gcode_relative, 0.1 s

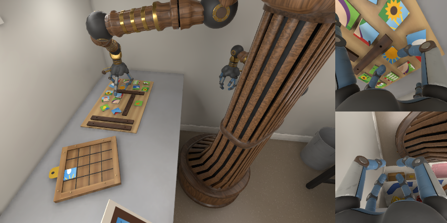R 266 -241 23, 0 0 -100, 1 100 0, 50, tips 0 -35 178, 35 0 179, 0 35 179, -35 0 179. L 688 447 45, -1 0 -100, 65 76 -1, 53, tips 0 36 166, 146 0 158, 0 -36 166, -146 0 157. Base. Camera -362 755 785, 59 -41 -70, -56 -83 2

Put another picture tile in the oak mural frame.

T1 G91 G1 X0.0 Y0.0 Z0.0 A0.0 B0.0 C0.0 S49.3
T2 G91 G1 X1.3 Y-1.3 Z-0.5 A0.0 B0.0 C-0.5 S52.3
